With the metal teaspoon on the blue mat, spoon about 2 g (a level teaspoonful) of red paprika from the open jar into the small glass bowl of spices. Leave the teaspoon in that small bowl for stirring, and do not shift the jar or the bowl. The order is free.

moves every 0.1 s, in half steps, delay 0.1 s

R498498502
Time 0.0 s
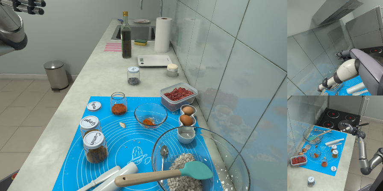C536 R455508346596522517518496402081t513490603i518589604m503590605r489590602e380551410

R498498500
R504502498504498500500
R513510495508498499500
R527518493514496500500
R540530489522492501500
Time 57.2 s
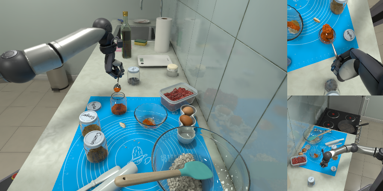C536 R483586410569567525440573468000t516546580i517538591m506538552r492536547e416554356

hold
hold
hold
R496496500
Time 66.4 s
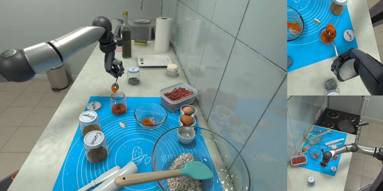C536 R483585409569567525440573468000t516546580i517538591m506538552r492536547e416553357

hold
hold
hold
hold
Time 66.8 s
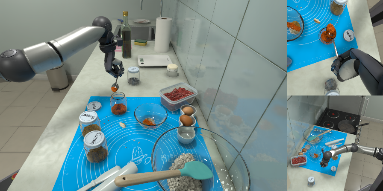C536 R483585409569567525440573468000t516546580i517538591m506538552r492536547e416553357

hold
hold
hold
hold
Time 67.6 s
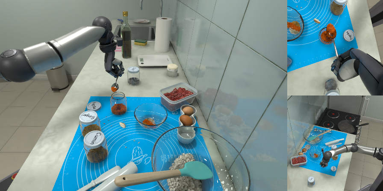C536 R483585409569567525440573468000t516546580i517538591m506538552r492536547e416553357

hold
hold
hold
hold
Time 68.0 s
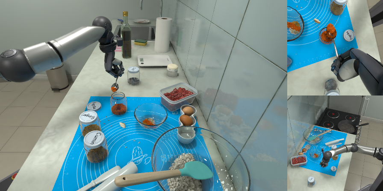C536 R483585409569567525440573468000t516546580i517538591m506538552r492536547e416553357

hold
hold
hold
hold
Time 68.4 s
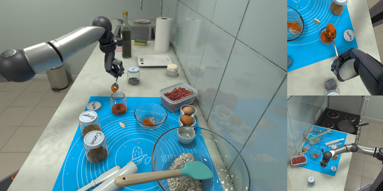C536 R483585409569567525440573468000t516546580i517538591m506538552r492536547e416553357

hold
hold
hold
hold
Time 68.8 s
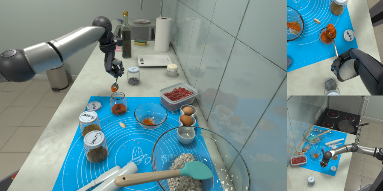C536 R483585409569567525440573468000t516546580i517538591m506538552r492536547e416553357

hold
hold
hold
hold
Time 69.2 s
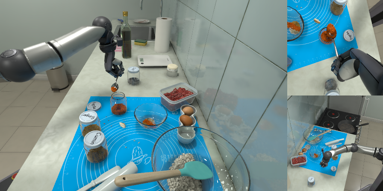C536 R483585409569567525440573468000t516546580i517538591m506538552r492536547e416553357

hold
hold
hold
hold
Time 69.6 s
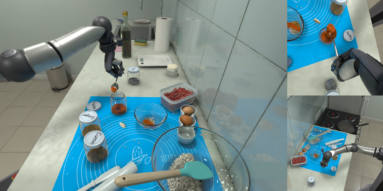C536 R483585409569567525440573468000t516546580i517538591m506538552r492536547e416553357

hold
R498504502485500494500
R498512504471498490500
R502518502465492488500
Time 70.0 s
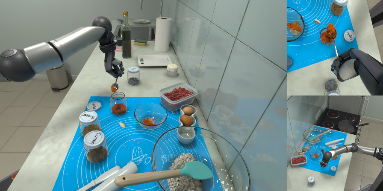C536 R483586409570568523441573465000t516546580i517538591m506538552r492536547e416553357

R506518499469486488500
R509518491473484489500
R512518487477480489500
R522516483485474492500
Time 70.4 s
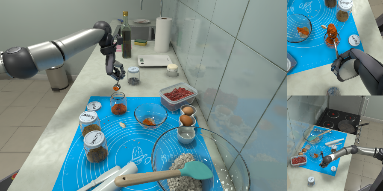C536 R485589409573567516449569449000t516546580i517538591m506538552r492536547e415553362

R535512476493468495500
R546512467496462498500
R553512462498460500500
R553516460500460500500
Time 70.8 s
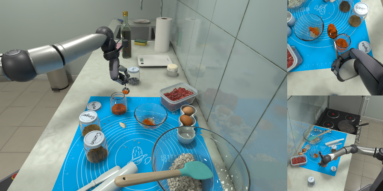C536 R491592405571566526461567437000t516546580i517538591m506538552r492536547e416554359

R549516460502460500500
R541510461508460503500
R531500461515462506500
R528494471526480505500
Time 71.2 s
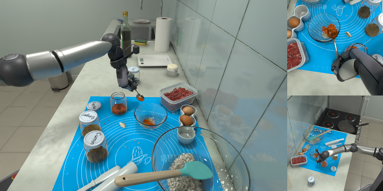C536 R498595399562566542475568431000t516546580i517538591m506538552r492536547e417555355

R527492479536500504500
R528492487540516503500
R530492487542522501500
R528492485542526501500
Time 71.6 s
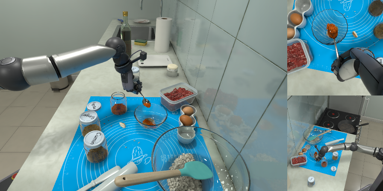C536 R503594396560558555474579445000t516546580i517538591m506538552r492536547e417556351

R526492483544526501500
R524492485544526503500
R522490485544526503500
R520490484544526503500
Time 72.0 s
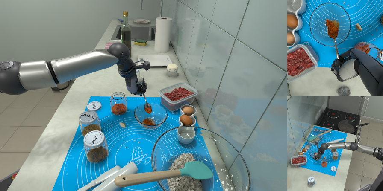C536 R508592393568544558467590470000t516546580i517538591m506538552r492536547e417557348

R520488482544526503500
R519486478544524501500
R519486476542524501500
R517486474542526503500
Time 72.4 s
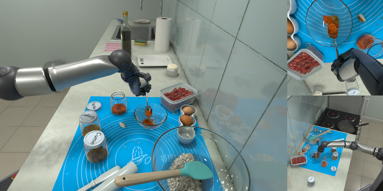C536 R512591390576531557464593498000t516546580i517538591m506538552r492536547e417559344

R515484474542526503500
R516482472544526503500e494522465
R514480469544524501500
R514478467544524503500
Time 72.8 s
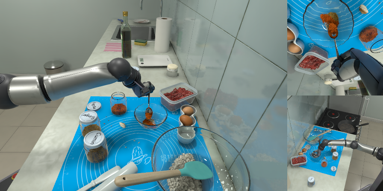C536 R515588386584519551464590526000t516546580i517538591m506538552r492536547e416562338

R512476463542524503500
R512478463542526503500
R511480461542526501500
R511484461544526501500
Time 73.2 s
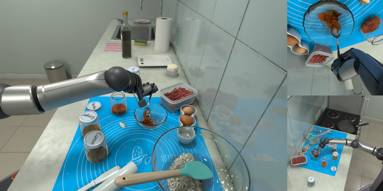C536 R518584380590509542468580551000t516546580i517538591m506538552r492536547e415565332

R509486461542524503500
R505490472530516502500
R502492484
hold
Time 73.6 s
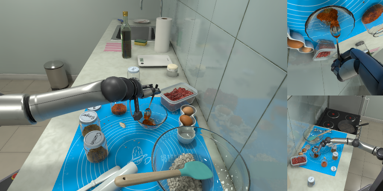C536 R520582373595502532475567570000t516546580i517538591m506538552r492536547e413567326

hold
hold
hold
hold
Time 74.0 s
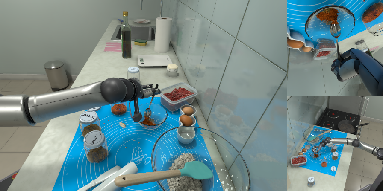C536 R520582373595501531476566571000t516546580i517538591m506538552r492536547e412567325

hold
hold
hold
hold
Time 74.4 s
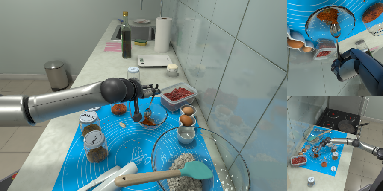C536 R520582373595501531476566571000t516546580i517538591m506538552r492536547e412567325

R496506516488494499500
R496514530474490495500
R497524542464484494500
R499530544461482491500
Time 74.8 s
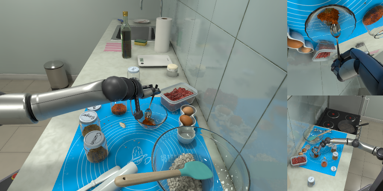C536 R520584376594502535474572565000t516546580i517538591m506538552r492536547e413567327

R497534544461482491500
R495536540461482491500
R493538537463482493500
R492534531464484494500
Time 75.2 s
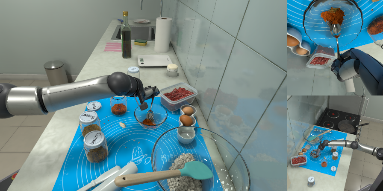C536 R520590383590507543472585545000t516546580i517538591m506538552r492536547e415566335

R493526523476488495500
R495516511
R496506503
R496502502498500500500
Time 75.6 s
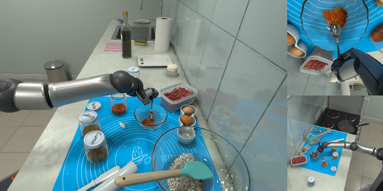C536 R520594387587511548472591531000t516546580i517538591m506538552r492536547e416566340

hold
hold
hold
hold
